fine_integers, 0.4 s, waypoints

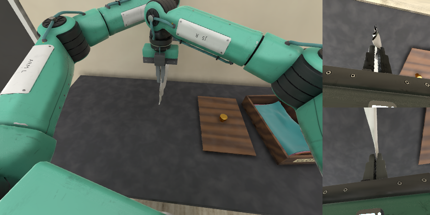R 556 188 201, 0 1 -100, 25 -97 -1, 2. L 745 231 200, 0 0 -100, 24 -97 0, 8. Base. Head 20 46. Camera 132 30 517, 65 24 -72, 34 -94 0
55635,18780,20135,-31071,-3976,46,247,74519,23099,20007,-31181,-3801,-71,798,0,0,0,3503,8000

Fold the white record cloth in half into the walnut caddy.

55648,18734,20133,-31070,-3970,49,0,74533,23083,19993,-31180,-3808,-65,548,2833,-11872,-17,3500,8000
